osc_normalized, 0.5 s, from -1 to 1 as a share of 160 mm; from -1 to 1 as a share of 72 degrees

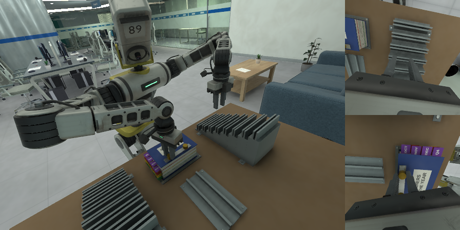R 339 -160 101, 0 0 -100, -100 -7 0, 21. L 386 147 182, 0 0 -100, 29 96 0, 32. Base. Camera 657 -436 544, -59 60 -54, 75 65 -11

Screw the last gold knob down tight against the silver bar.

[-0.003, 0.000, 0.009, -0.001, 0.001, -0.004, 0.43, 0.000, 0.000, 0.000, 0.000, 0.000, 0.000, 0.42, 0.000, 0.000, 0.000]
